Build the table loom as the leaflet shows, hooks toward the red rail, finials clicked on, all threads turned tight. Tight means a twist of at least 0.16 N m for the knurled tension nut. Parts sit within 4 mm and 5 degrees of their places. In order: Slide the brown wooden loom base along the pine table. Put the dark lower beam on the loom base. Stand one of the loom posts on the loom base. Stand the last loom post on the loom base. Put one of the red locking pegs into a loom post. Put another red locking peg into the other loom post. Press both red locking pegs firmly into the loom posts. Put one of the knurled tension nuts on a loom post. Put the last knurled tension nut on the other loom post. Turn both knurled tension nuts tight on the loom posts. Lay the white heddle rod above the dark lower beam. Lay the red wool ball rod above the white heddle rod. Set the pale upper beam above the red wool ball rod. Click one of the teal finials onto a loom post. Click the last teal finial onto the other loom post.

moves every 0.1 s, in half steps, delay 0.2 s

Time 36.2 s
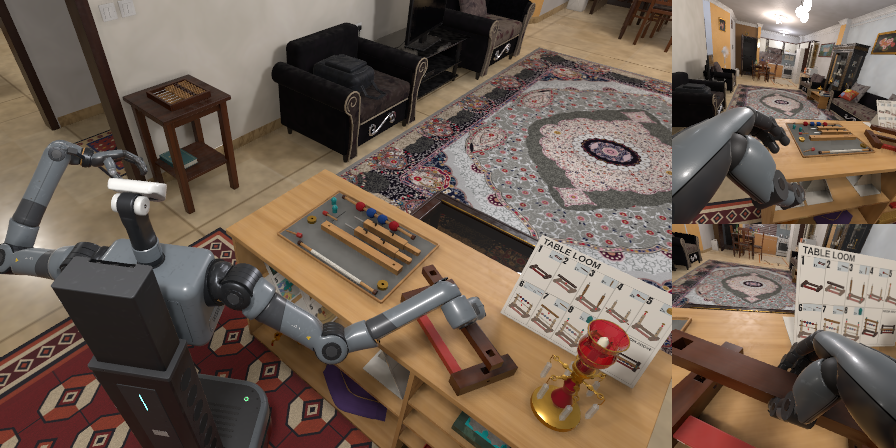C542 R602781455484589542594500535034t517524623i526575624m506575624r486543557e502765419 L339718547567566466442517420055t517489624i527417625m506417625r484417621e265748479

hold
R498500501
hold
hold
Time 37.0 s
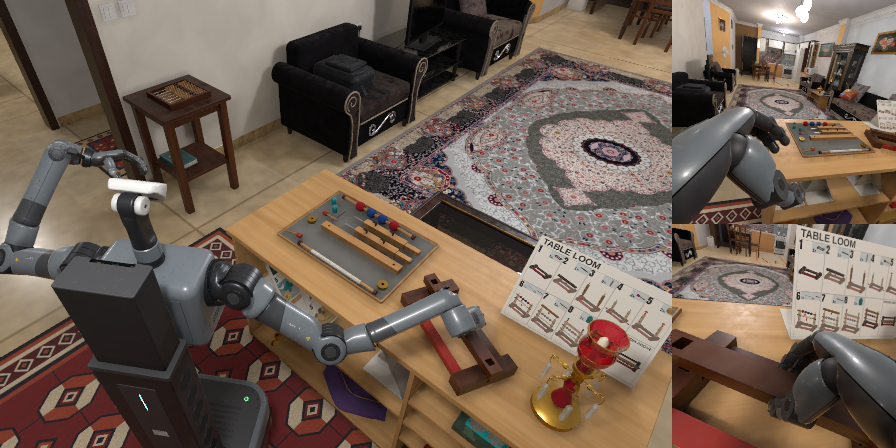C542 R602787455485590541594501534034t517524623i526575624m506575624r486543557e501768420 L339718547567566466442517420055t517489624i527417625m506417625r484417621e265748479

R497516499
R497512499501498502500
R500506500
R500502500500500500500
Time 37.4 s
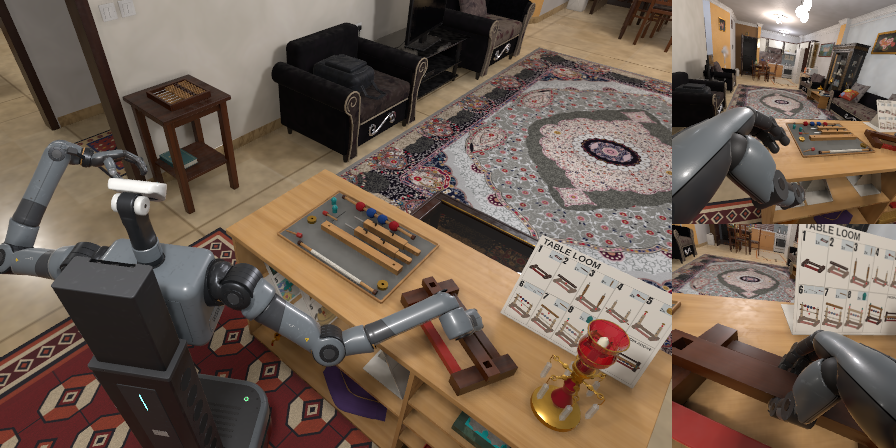C542 R601791455483590540594502535034t517524623i526575624m506575624r486543557e500769420 L339718547567566466442517420055t517489624i527417625m506417625r484417621e265748479

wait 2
R500504500t502513497i499493499m500493498
Rt499500500i500499500m500499500
Rt500499500i500501500m500501500
Rt500499500i500502500m500502500
Rt500499500i500502500m500502500
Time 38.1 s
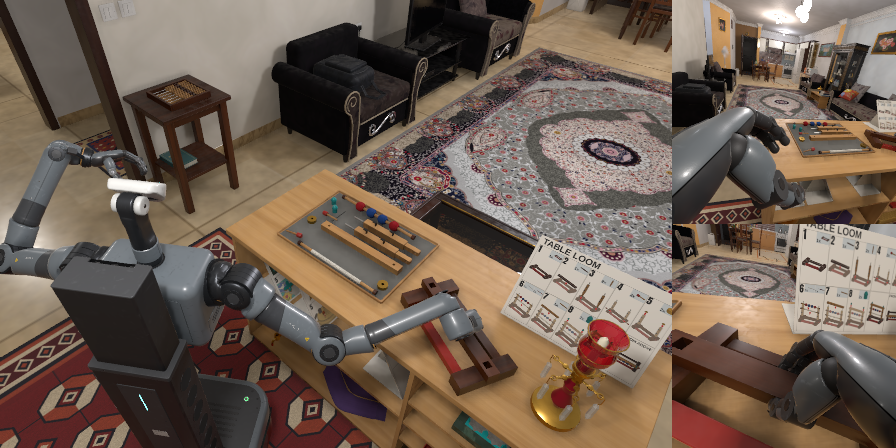C542 R602791455483590540594502535038t517522623i526576625m506576624r486543557e500768420 L339718547567566466442517420055t517489624i527417625m506417625r484417621e265748479

Rt500498500i500503500m500503500
R500504500t500492500i500504500m500504500r500498503
Rt500493500r500499504
Rt500495500i500501500m500501500r500498509
Ri500499500m500499500r500499509
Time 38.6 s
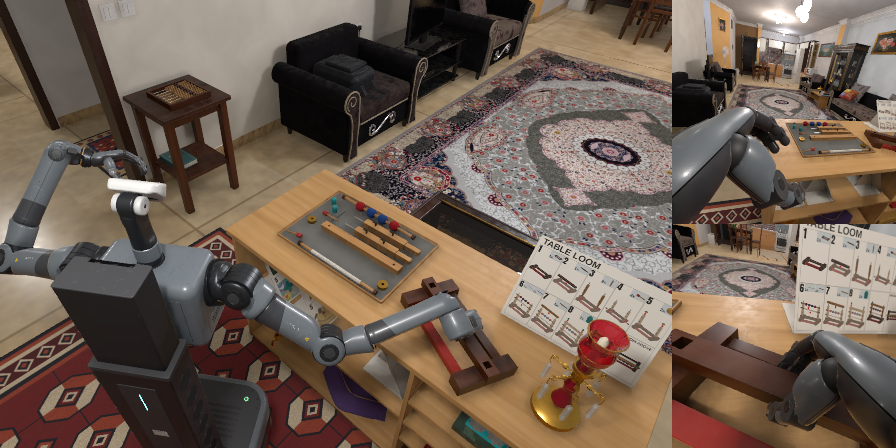C542 R601791455484590540594502535048t517516623i527580625m506580624r487541559e500769420 L339718547567566466442517420055t517489624i527417625m506417625r484417621e265748479

R502490495t500496500i500502500m500502500r500500508
R505468485i500503500r500500507
R502452499497498497500t500505500i500495500m500495500r500500501
R488456536491494493500t500506500i500495500m500495500r500500498e504490494
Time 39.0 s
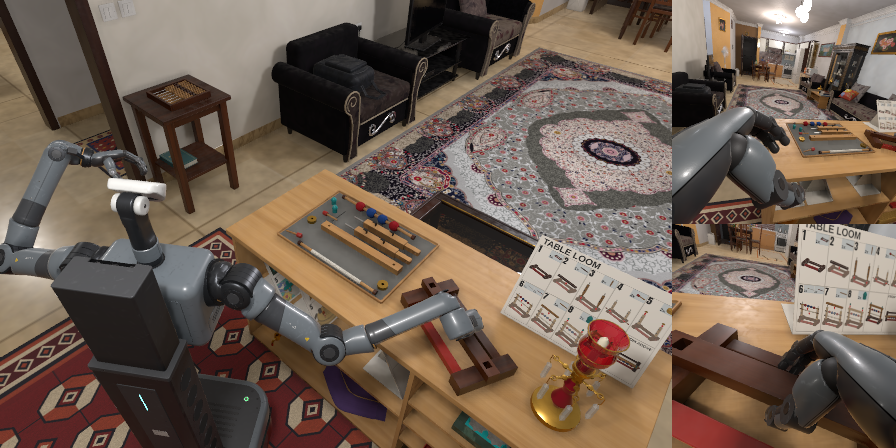C542 R602788454484590540594502535053t517512623i527582625m506582624r487541569e501767419 L339718547567566466442517420055t517489624i527417625m506417625r484417621e265748479

R476470573485490488500
R468488593483488487500
R464498605483488487500t501510498i500495499m500495499r500500498
R463502607481488488500t500501500i500499500m500499500r500500499
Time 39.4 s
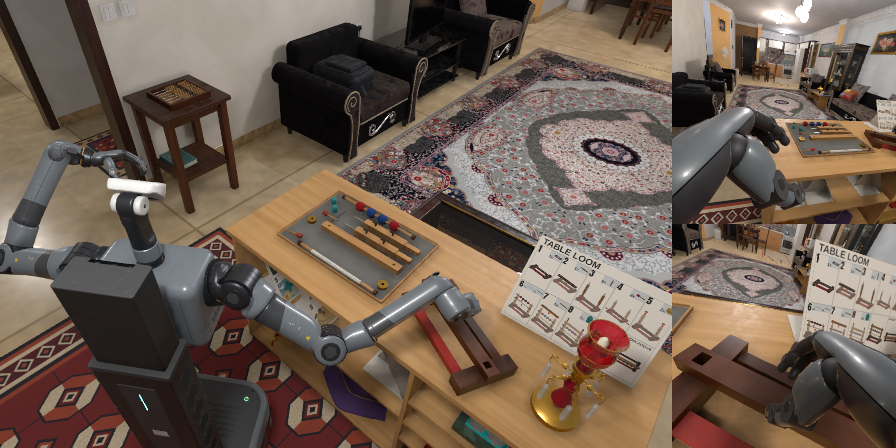C542 R598781466489595530591498541043t517518623i526577625m506577624r487541567e500768420 L339718547567566466442517420055t517489624i527417625m506417625r484417621e265748479

R462502606481488488500t500510498i500494499m500495499r500500498
R462500606483488487500t499497501i500500501m500500501r500500501
R462500606483488487500
R462500606483486487500
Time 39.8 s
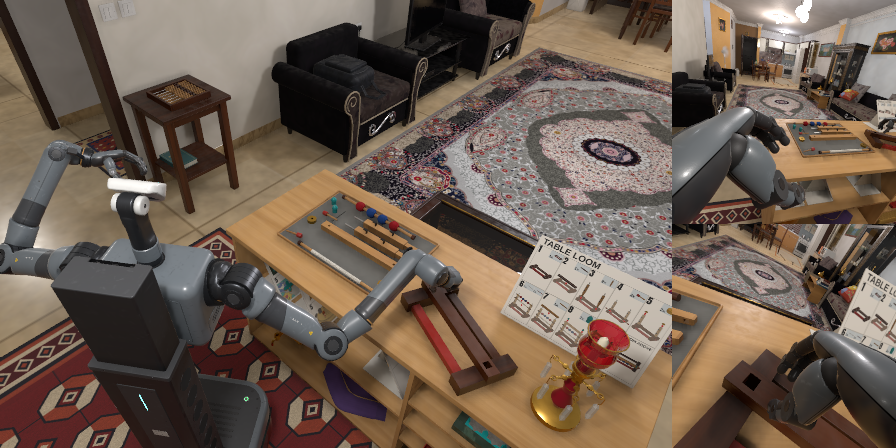C542 R590780489496599514587496549031t517525622i526572624m506573624r487541566e501770425 L339718547567566466442517420055t517489624i527417625m506417625r484417621e265748479

R462502606483486487500
R461502604483488487500
R461500604483488487500
R461502604483488487500
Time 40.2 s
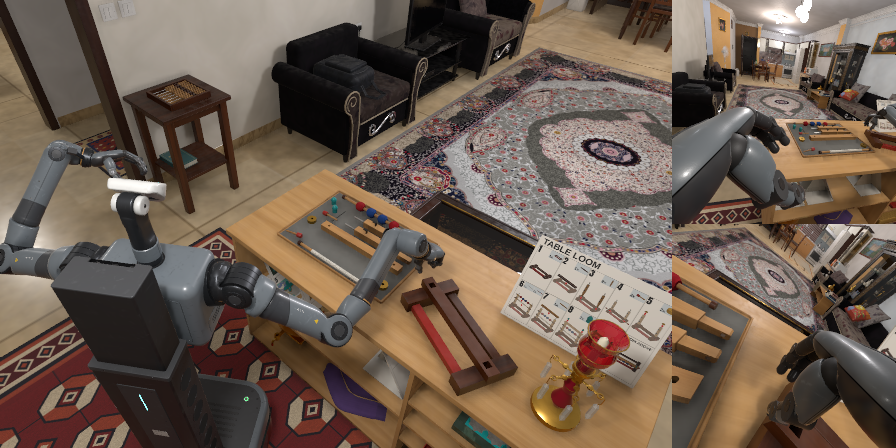C542 R582780512505600500581496558037t516520624i526574625m506574625r487541567e504767435 L339718547567566466442517420055t517489624i527417625m506417625r484417621e265748479

R463502603483488487500
R462502606483488487500
R462502606483488487500
R461504604482488485500
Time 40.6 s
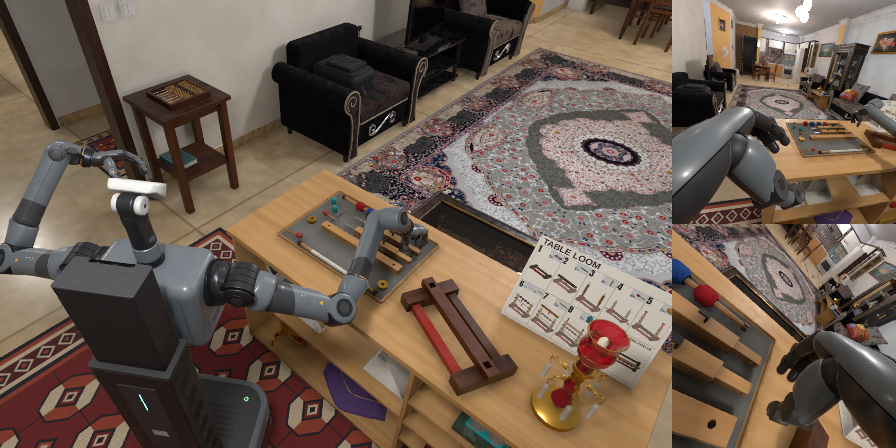C542 R574780535516598486575497566037t516520624i526574625m506574625r487541567e506762451 L339718547567566466442517420055t517489624i527417625m506417625r484417621e265748479

R463506601484488485500
R464510600484488487500
R469526584486488490500
R480550554491492493500
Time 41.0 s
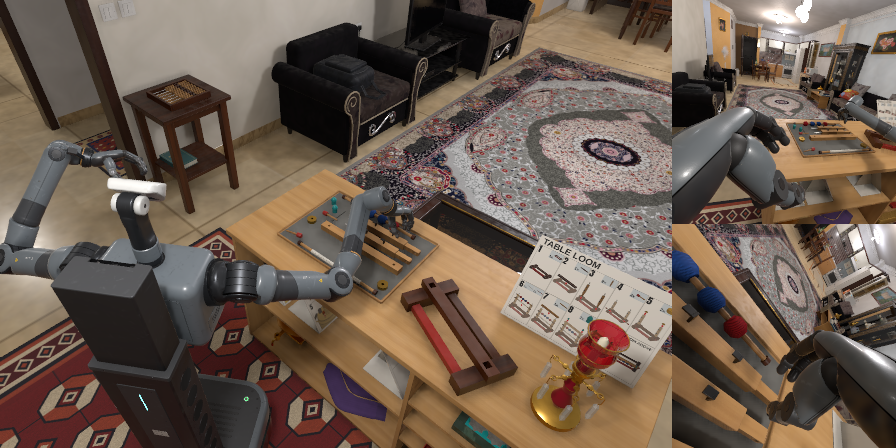C542 R567780557527593475569499572037t516520624i526574625m506574625r487541567e502757471 L339718547567566466442517420055t517489624i527417625m506417625r484417621e265748479

R490552525
R496530508
hold
hold
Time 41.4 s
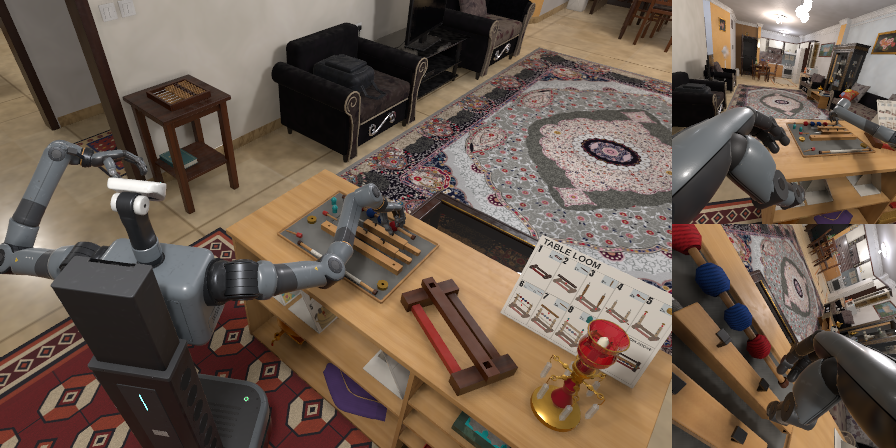C542 R564788565531591471567500574037t516520624i526574625m506574625r487541567e498758478 L339718547567566466442517420055t517489624i527417625m506417625r484417621e265748479

hold
R501522497
R500542496
R500546496
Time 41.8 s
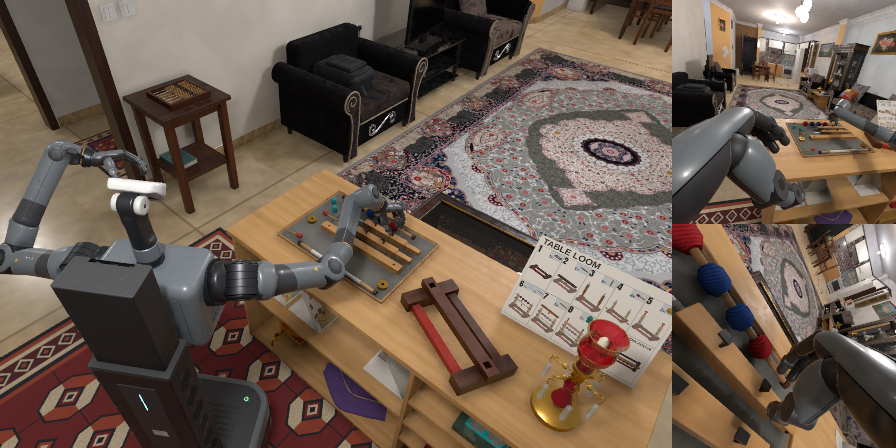C542 R564790565531591472567500574037t516520624i526574625m506574625r487541567e498759478 L339718547567566466442517420055t517489624i527417625m506417625r484417621e265748479

R501540497t500503500i500496500m500497500
R500534500t500509500i499493500m500491500
R498528501t500510500m500489500
R500516500t500504500i499493500m500494500
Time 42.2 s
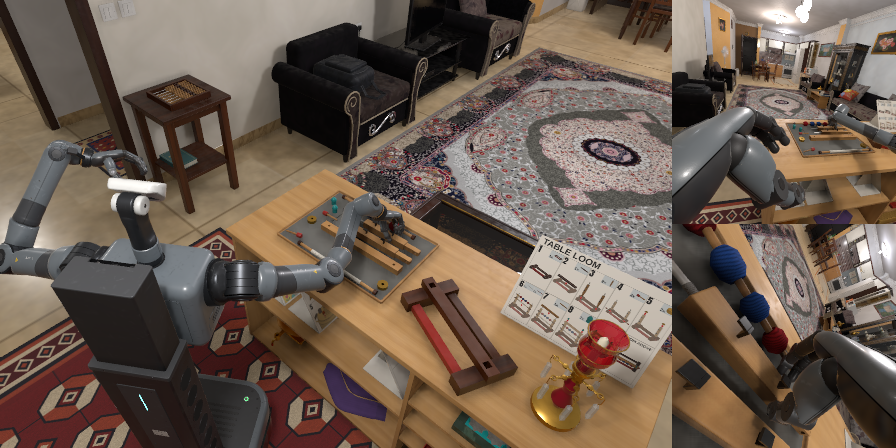C542 R564798564531591472567500574031t516523624i526571625m506571625r487541567e497761477 L339718547567566466442517420055t517489624i527417625m506417625r484417621e265748479

R502508499t501504499i500496499m500497499
Rt502515495i499491497m500493496r500500497
R502506499t503526491i499487495m500488494
Rt504529490i499486496m500487494r500500497
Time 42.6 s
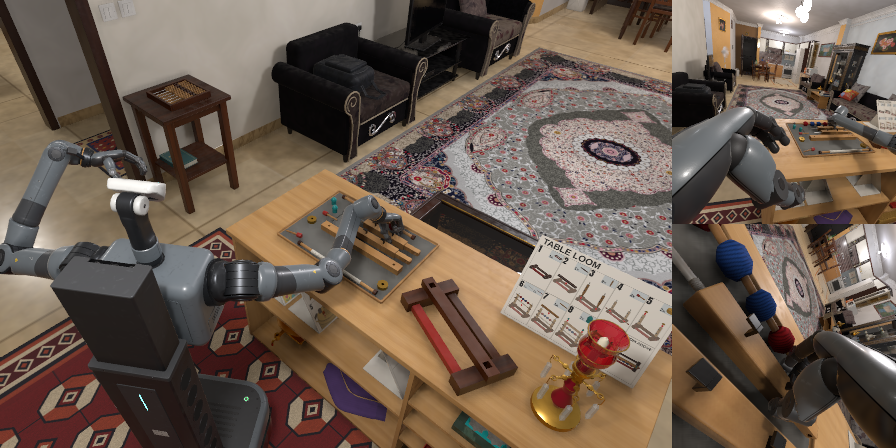C542 R564800565531591472567500575026t516525624i525567625m506567625r487541566e497762477 L339718547567566466442517420055t517489624i527417625m506417625r484417621e265748479

Rm500487495r500500497
Rr500500497
Ri499486496r500500497
R501500502r500500497
R501480502
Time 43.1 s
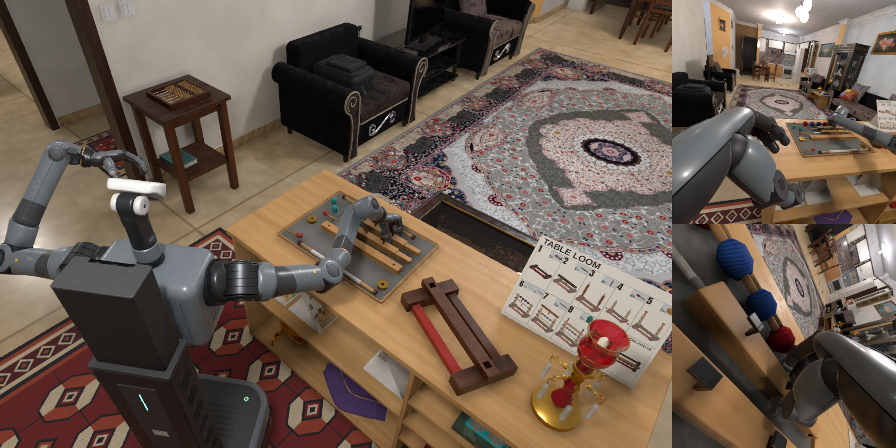C542 R564800564531591472567500575024t516526623i525567625m506567624r487541562e497762477 L339718547567566466442517420055t517489624i527417625m506417625r484417621e265748479

R502454499501500497500r500501497
R503430490508506497500
R503422480514512497500e526484471
R507426468520518497500r500501499
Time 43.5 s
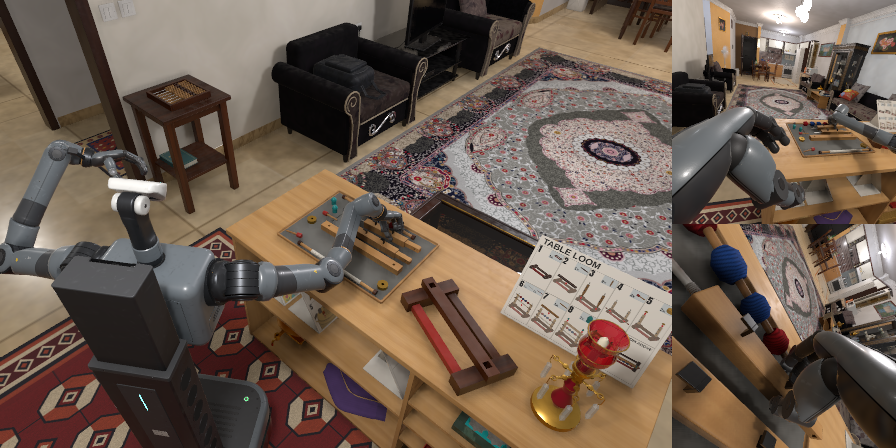C542 R564793564532591473567499574024t516526623i525567625m506567624r487541558e498760476 L339718548567566466442517420055t517489624i527417625m506417625r484417621e265748479

R511434462524522495500
R511440460526524497500
R510442458528524496500
R510448458528524494500
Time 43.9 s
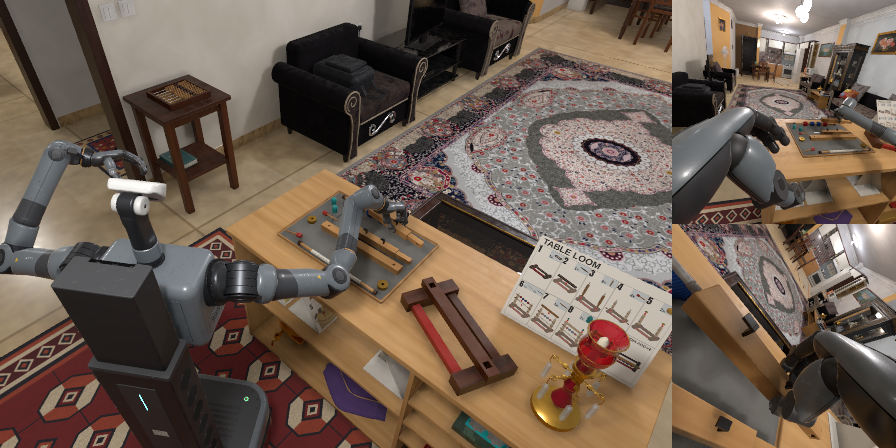C542 R566778557532593483577485562024t516526623i525567625m506567624r486542557e503760466 L339718547567566466442517420055t517489624i527417625m506417625r484417621e265748479

R510452458526524495500
R510456458526524497500
R508460459526524497500
R508464459526524495500
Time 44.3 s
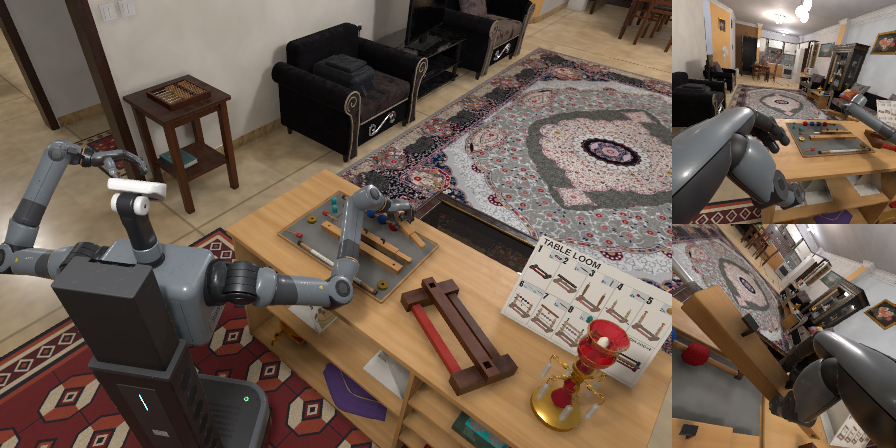C542 R568766549534594498585471543024t516526623i525567625m506567624r486542557e505763458 L339718547567566466442517420055t517489624i527417625m506417625r484417621e265748479

R509466460526524495500
R511466460528524494500
R510470458528524494500
R508472459526524495500
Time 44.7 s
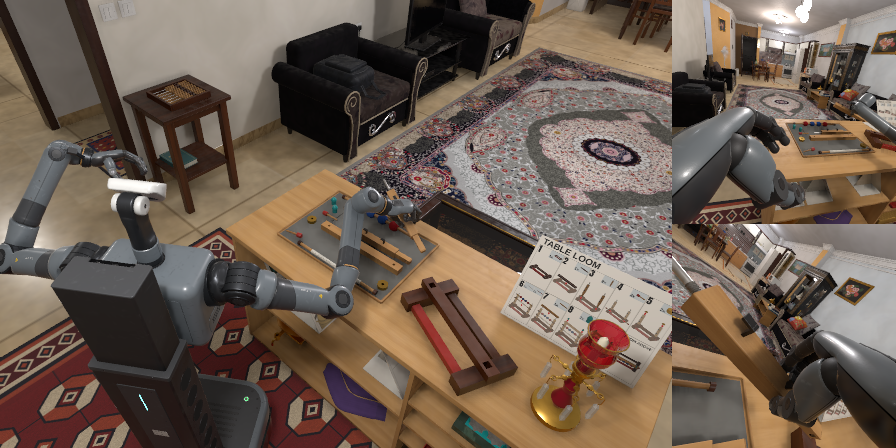C542 R571758540538592511590461519024t516526623i525567625m506567624r486542557e504766452 L339718547567566466442517420055t517489624i527417625m506417625r484417621e265748479

R508474459526524495500e497508486
R508476459528526496500e495508487
R508478459528526496500
R509480460526524495500
